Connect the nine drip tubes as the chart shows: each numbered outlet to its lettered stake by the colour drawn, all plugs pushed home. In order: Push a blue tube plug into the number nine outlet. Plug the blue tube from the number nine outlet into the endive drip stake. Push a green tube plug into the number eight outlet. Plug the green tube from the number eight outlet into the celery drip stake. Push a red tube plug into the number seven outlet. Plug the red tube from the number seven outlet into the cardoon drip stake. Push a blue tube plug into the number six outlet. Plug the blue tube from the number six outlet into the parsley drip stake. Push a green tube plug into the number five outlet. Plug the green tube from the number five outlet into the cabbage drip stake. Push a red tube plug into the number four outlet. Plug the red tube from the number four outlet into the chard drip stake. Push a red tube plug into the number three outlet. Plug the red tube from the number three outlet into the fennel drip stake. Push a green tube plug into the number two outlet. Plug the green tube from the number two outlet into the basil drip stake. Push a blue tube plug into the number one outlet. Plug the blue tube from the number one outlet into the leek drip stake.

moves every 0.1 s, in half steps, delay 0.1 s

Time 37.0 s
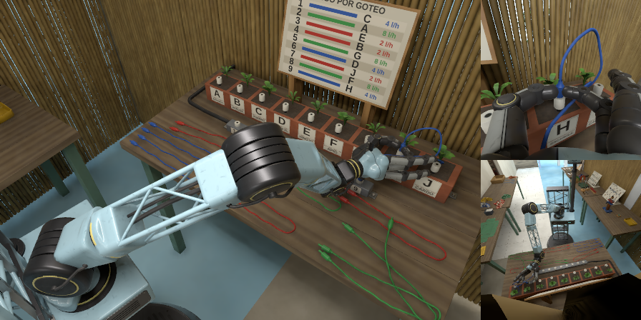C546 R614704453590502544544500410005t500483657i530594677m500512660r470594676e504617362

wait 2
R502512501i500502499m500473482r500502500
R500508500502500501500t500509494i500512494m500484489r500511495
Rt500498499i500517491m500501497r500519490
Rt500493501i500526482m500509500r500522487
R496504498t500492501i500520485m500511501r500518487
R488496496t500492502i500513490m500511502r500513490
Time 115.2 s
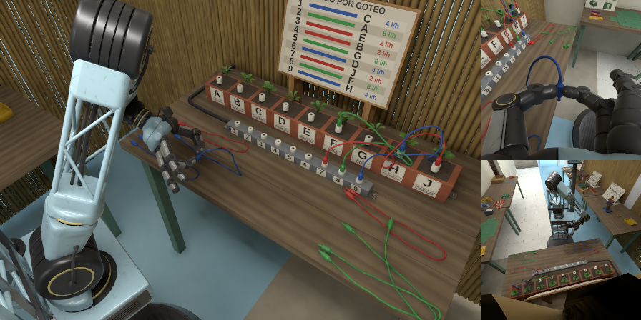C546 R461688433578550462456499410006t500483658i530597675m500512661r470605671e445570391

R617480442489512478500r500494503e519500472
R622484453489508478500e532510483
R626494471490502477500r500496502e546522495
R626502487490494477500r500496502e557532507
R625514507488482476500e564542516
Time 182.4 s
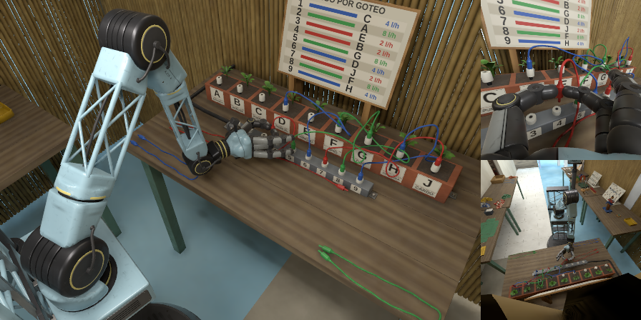C546 R517708485589501546546500411006t500483658i530595676m500512660r470594676e439593433

R524534519
R511518508500500500500
R504506502
hold
R500500500
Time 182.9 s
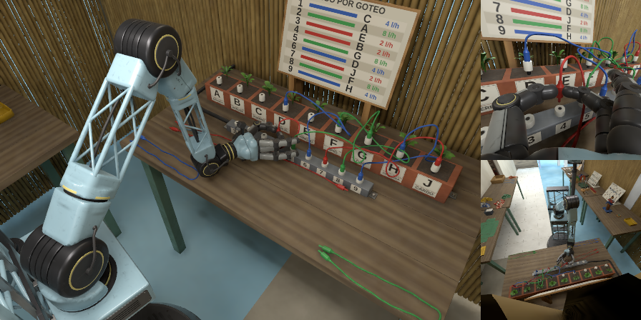C546 R521714489589500546546500411006t500483658i530595676m500512660r470594676e443601438

hold
hold
hold
R501504498
R500508496t500515491i500501500m500478485r500502500
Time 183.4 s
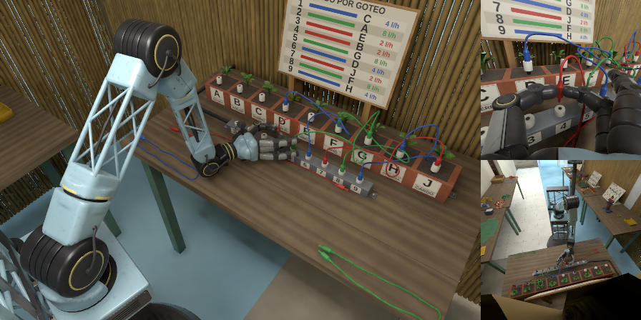C546 R521714489589500546546500411006t500483658i530595676m500512660r470594676e443601438

R500510496t500517489m500475482r500501500
R499510497t500519488m500473481
R500512500i500499500
R500512500m500472481
R501512498
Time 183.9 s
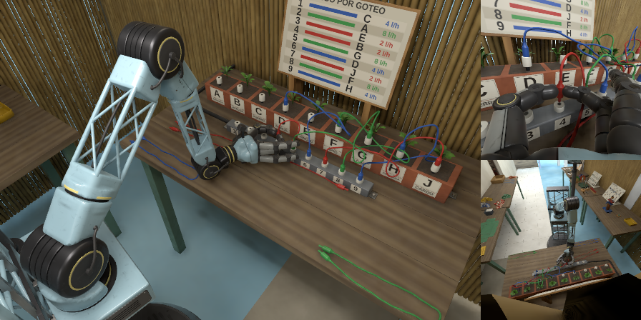C546 R521717488589500546546500411006t500484658i530595676m500512660r470595676e444603440

R501512498
R500512500
R500510500m500471479r500499500e497510510
R500512500
R500516500
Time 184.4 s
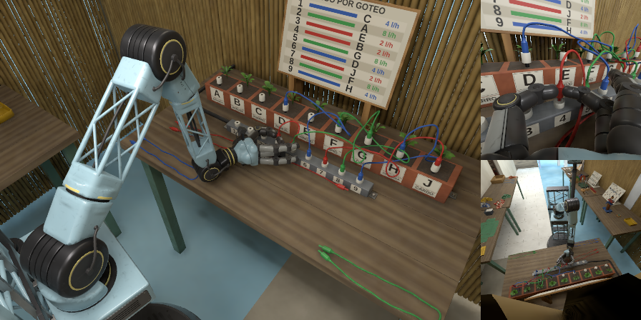C546 R521720488589500546546500411006t500484658i530595676m500512661r470594676e445606441

R500516500
R500518500
R500520500
R500522500
hold
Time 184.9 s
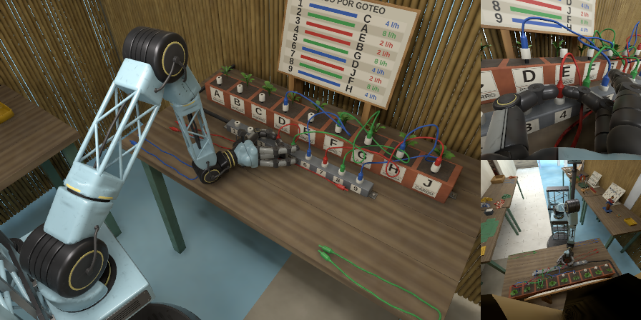C546 R521722488589500546546500411006t500484658i530595676m500512661r470594676e445608443

hold
hold
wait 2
R500510500t500512494m500481489
R500508500500500500500t500502499m500496499
Rt500499500m500500501
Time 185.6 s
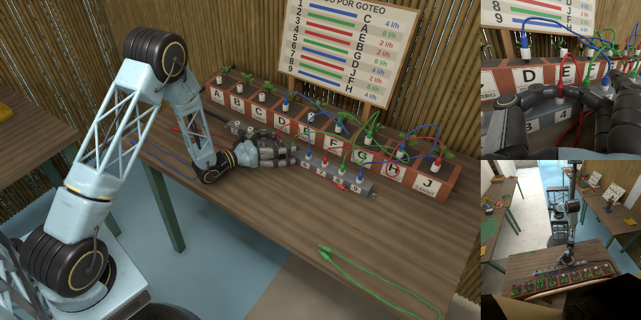C546 R521722488589500546546500411006t500484658i530595676m500512661r470594676e445608443

R500506500m500501500
R496500498t500499500m500501500
R491496495t500498500m500501500
R481490492498498504500t500495499i500502499m500505499r500502499
R473486491493498510500t500492499i500514493m500508499r500514493
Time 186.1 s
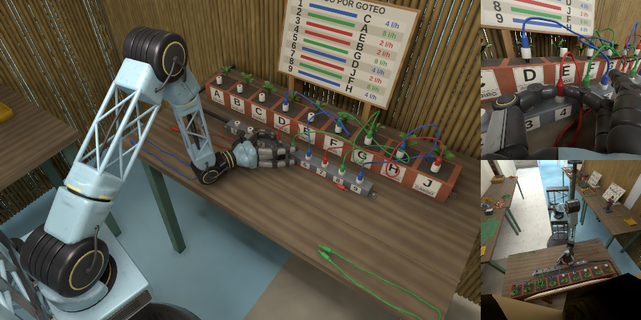C546 R520722487589500546546500411009t500482658i530595676m500514661r470594676e445608443

R470480484485496519500t500494500i500517491r500520489
R472480481478494529500t500497500i500517490
R478478477472490533500i500516489r500518488
R484480476466488534500i500514490
R489482474461484531500i500510492r500509493
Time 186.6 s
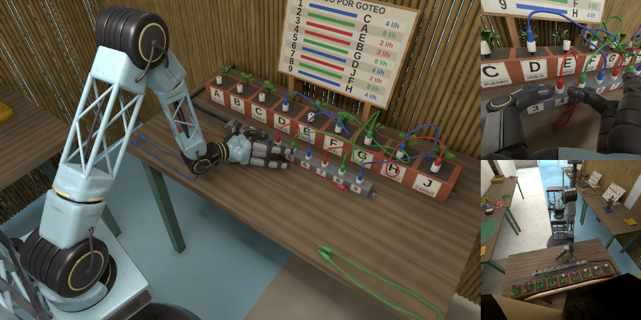C546 R513718483583526549551495414022t500476657i530616664m500521660r470618663e439590430

R493484471458482528500i500505495r500504497
R496484469456478524500
R500486466455476521500i500502498
R503486463454474519500
R507488461455472517500r500501499
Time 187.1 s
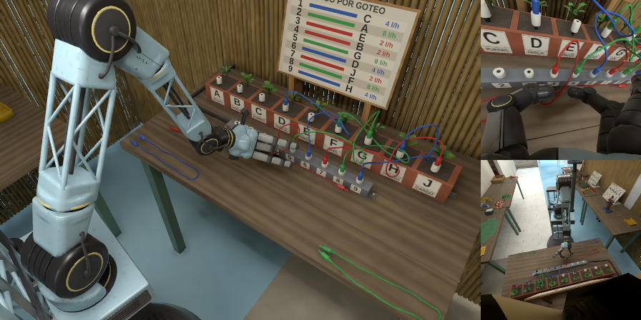C546 R511715475566560545568478430023t500476658i530624657m500521660r470624658e431571407

R511488458456470515500
R516490452458468512500
R522490446459466513500
R525492439461466514500
R531492437466470514500
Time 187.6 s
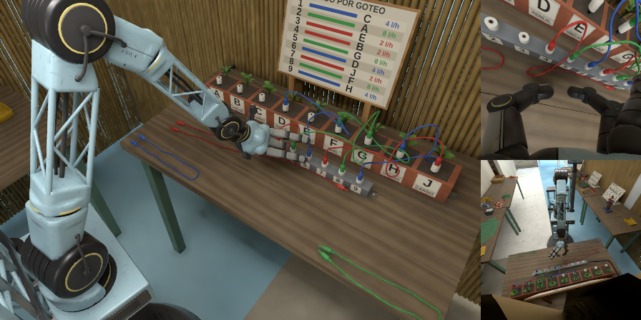C546 R514713462546582534587466464023t500476658i530625656m500521660r470625657e427564396

R530496443471472512500
R530498448475474514500e529502475
R538496441476470517500e534506482
R543498435475464521500e543512487
R547500432476460524500
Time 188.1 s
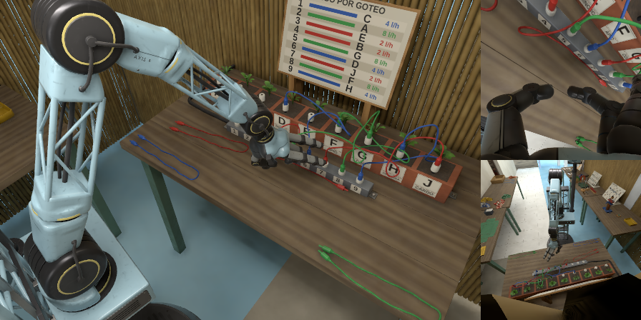C546 R522712445524595522597475501023t500476658i530625656m500521660r470625657e436564387

R544502437477458526500
R541502447480458526500
R539504455482458525500
R536506462482456525500
R531506467482456525500
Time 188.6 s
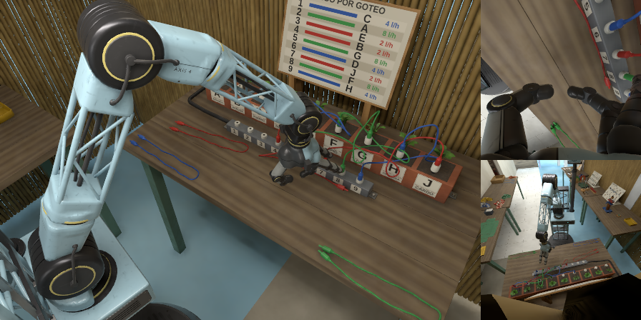C546 R531712432499599510593497537023t500476658i530625656m500521660r470625657e449570385

R527508474482456525500
R526506477483456523500
R524508481483456523500
R522508484482456525500
R520510488481458524500
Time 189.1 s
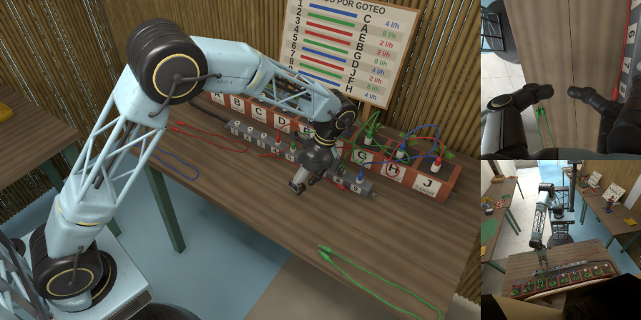C546 R537713424477597491568523569023t500476658i530625656m500521660r470625657e465581388

R518510491483460520500
R512508495484466517500
R511508497487472516500
R509508500490480511500
R505510503492488507500
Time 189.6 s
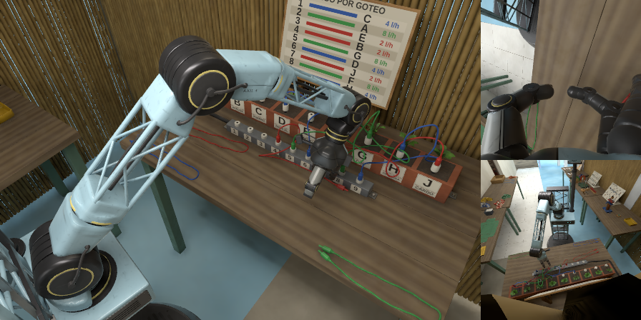C546 R541715422467589470539542582023t500476658i530625656m500521660r470625657e476593395

R501504503496494503500
hold
hold
hold
hold
R510510503
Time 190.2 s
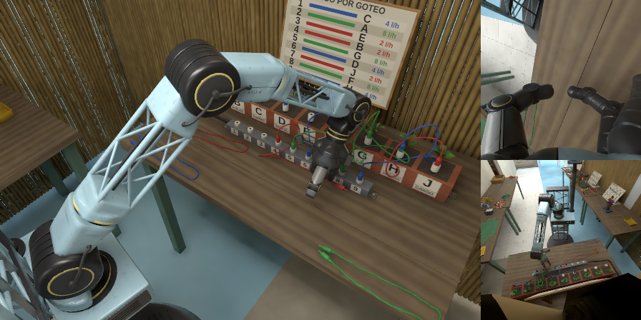C546 R542716422467588466535545582023t500476658i530625656m500521660r470625657e477596398

R515518506498500499500
R514524507
R508522506
R503518504
R502516501
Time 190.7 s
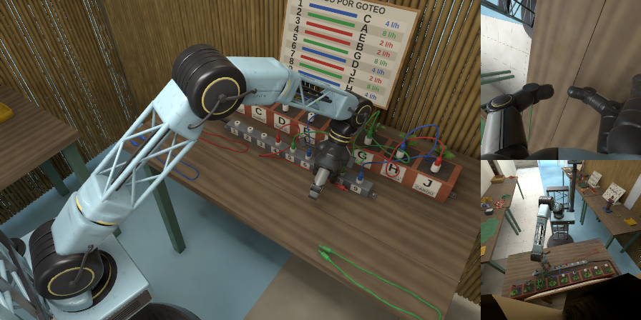C546 R544720423467588466535545582023t500476658i530625656m500521660r470624658e480600399

Rr500502498
R500508500
R496506495r500503497
R489504487r500504497
R479504475
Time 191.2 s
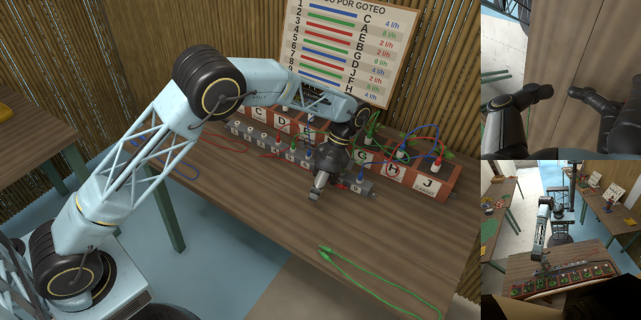C546 R544722423468589467536544583023t500476658i530625656m500521660r470623658e480599399

R468502465
R463502458
R459500454r500495505
R458502451r500494506
R458500451r500492507
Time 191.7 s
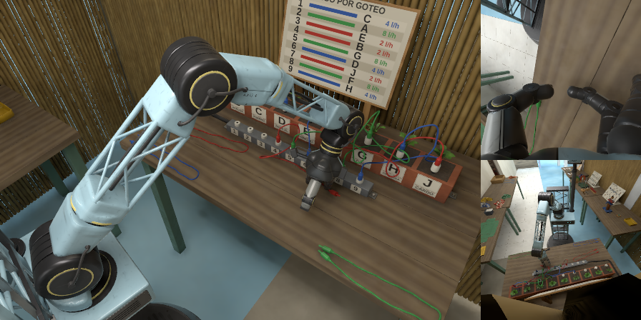C546 R536722415468589467535544583023t500476658i530625656m500521660r470630651e476592395

R460500452r500492507
R462502453r500492508
R469502461r500492507
R478500473r500492507
R489490487497504501500
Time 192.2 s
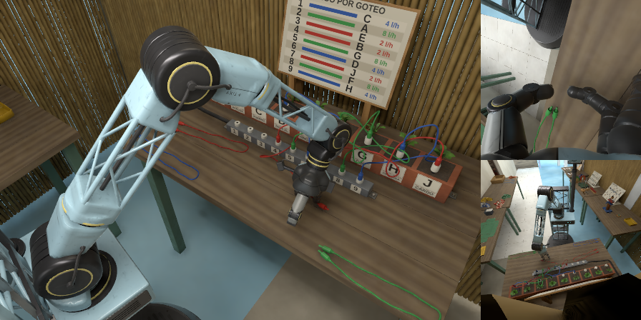C546 R526722403468589467536543583023t500476658i530625656m500521660r470627654e469584389

R497480496499508497500r500493506
R506470505503516490500
R511464510507522483500r500502499
R516466513509530478500r500505496
R524470519511534474500r500505496
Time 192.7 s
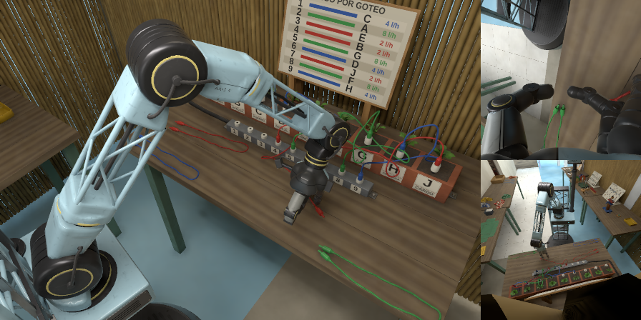C546 R526717402471592472547539579023t500476658i530625656m500521660r470620661e464579386

R535478528512536473500
R543486538513538471500
R552500548515538472500
R558512549517536473500
R551522540516532474500
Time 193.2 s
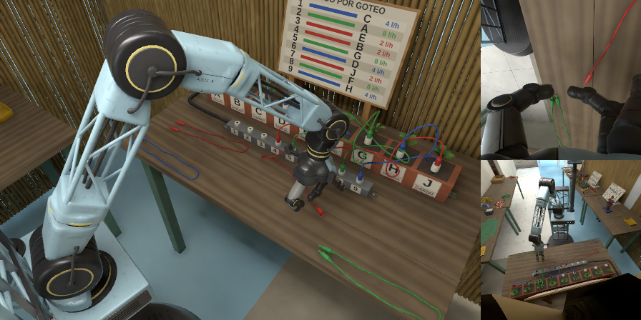C546 R537713412490599491580513559023t500476658i530625656m500521660r470625657e458575385

R537524533515528476500
R524524524514524478500
R515522515512518481500
R509520505508512489500
R505516503505508494500
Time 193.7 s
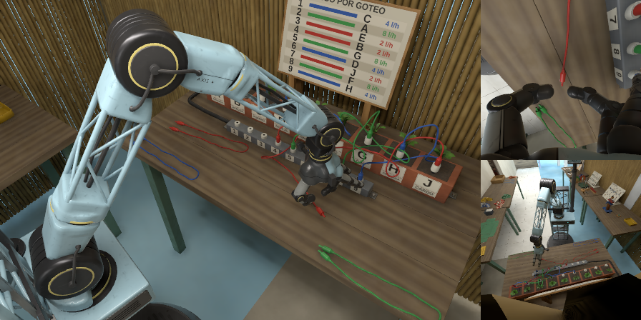C546 R546718419506600501591494541023t500476658i530625656m500521660r470625657e458575386

R502510501
hold
R498500499501500498500
R500500500
hold
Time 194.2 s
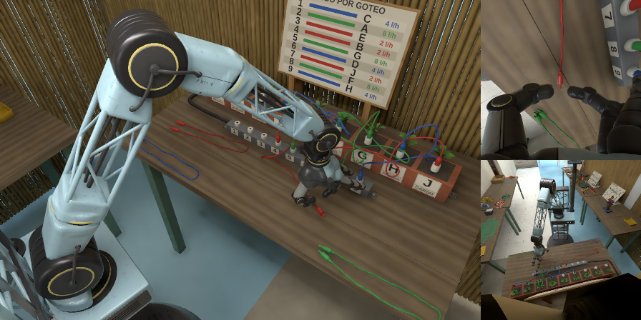C546 R546721419510599503592490538023t500476658i530625656m500521660r470625657e458575386

hold
hold
R503512499
R507526499500502500500
R512546499500506500500
R512556499500506500500
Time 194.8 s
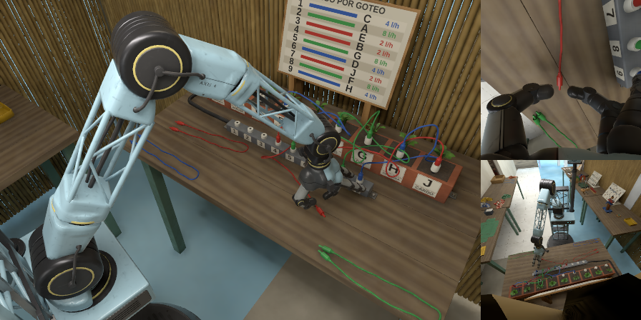C546 R547726419510599503593490536023t500476658i530625656m500521660r470625657e461578388

R507556499500504500500
R503546499
R500530500
R500520500i500499501
Ri500498502
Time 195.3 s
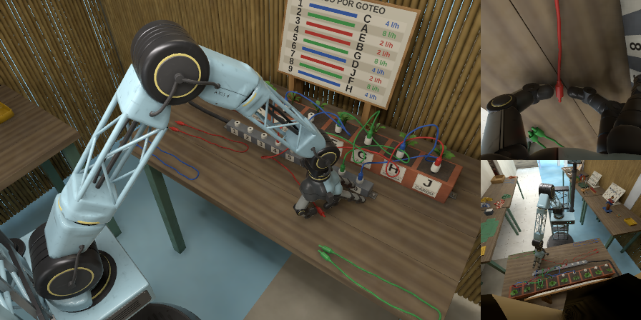C546 R548735419511599504593488534023t500476658i530627655m500521660r470625657e466582390

R502508501498500504500i500498502
Ri500497503
Rt500501501i500496504
Ri500495505
hold
Rt500501500i500496504m500498500
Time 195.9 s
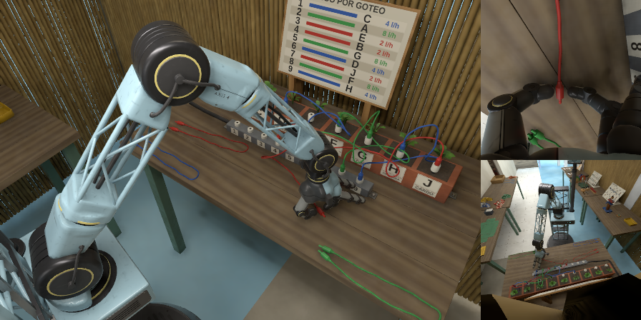C546 R548736419512599505593487534022t500476658i530627655m500521660r470625657e466582389

R502504501499500502500t500505500i500497502m500495500
R500504500500498500500i500498502
R500502500m500495500
Rt500503500m500495500
Rt500503500m500495500
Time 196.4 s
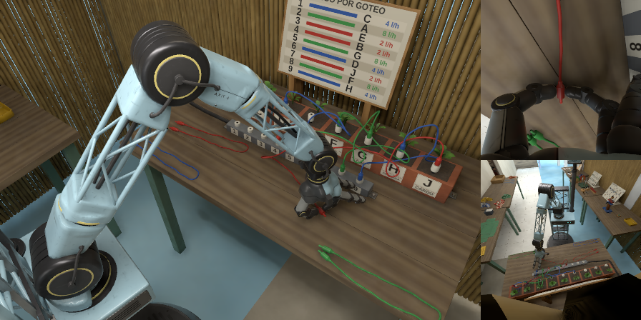C546 R549736419513599506593486535012t500481658i530626656m500516660r470625657e466582389

Rt500499500m500499499
Rt500502498i500497503m500494496r500498502
Rt500506496i500493506m500488493r500494505
Rt500509494i500490508m500484491r500491508
Rt500507496m500489495r500491507
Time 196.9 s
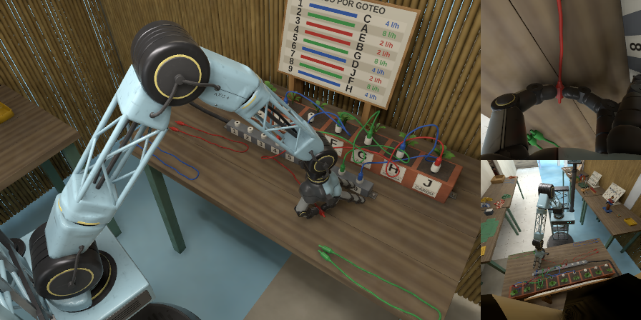C546 R549736419513599506593486535007t500482657i530625657m500512658r470620661e466582389

Rt500509496i500493506m500489495r500492506
Ri500493506m500488494r500492506
R497502501498500504500t500510495m500486493r500492505
R501484503502504501500t500510495m500485492r500493505
R503462508506508497500
